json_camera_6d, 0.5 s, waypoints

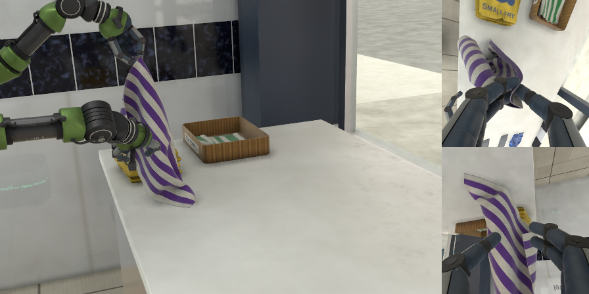R -219 17 1463, -7 35 93, -99 8 -10, 40, tips 0 -29 145, 12 28 147, -12 28 146. L -234 -243 1564, 47 79 39, 78 -58 25, 0, tips 0 6 145, 12 -3 146, -12 -5 147. Base. Camera 644, -5 -95 -30
{"right": {"position": [-0.219, 0.017, 1.463], "rotation": [0.114, 0.933, -0.341, -0.991, 0.082, -0.105], "gripper": 0.040, "thumb": [0.000, -0.029, 0.145], "index": [0.012, 0.028, 0.147], "middle": [-0.012, 0.028, 0.146]}, "left": {"position": [-0.234, -0.243, 1.564], "rotation": [-0.424, -0.188, 0.886, 0.776, -0.579, 0.249], "gripper": 0.000, "thumb": [0.000, 0.006, 0.145], "index": [0.012, -0.003, 0.146], "middle": [-0.012, -0.005, 0.147]}, "base": [0.000, 0.000, 0.000]}

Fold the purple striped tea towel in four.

{"right": {"position": [-0.223, 0.005, 1.500], "rotation": [0.149, 0.929, -0.339, -0.983, 0.103, -0.151], "gripper": 0.031, "thumb": [0.000, -0.024, 0.144], "index": [0.012, 0.022, 0.146], "middle": [-0.012, 0.024, 0.146]}, "left": {"position": [-0.234, -0.243, 1.564], "rotation": [-0.425, -0.187, 0.886, 0.776, -0.579, 0.249], "gripper": 0.000, "thumb": [0.000, -0.016, 0.132], "index": [0.012, 0.016, 0.137], "middle": [-0.012, 0.014, 0.137]}, "base": [0.000, 0.000, 0.000]}
